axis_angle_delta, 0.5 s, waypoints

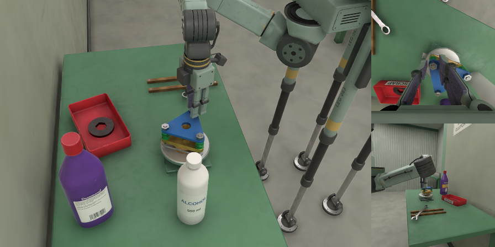R 597 114 140, 0 0 -100, -23 97 0, 27. Base. Camera 847 765 816, -22 -64 -73, -95 31 2

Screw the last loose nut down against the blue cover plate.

position: 0.0 0.3 0.0; rotation: 0.00 0.02 -1.00 26.7; gripper: 0.0
base: 0.0 0.0 0.0
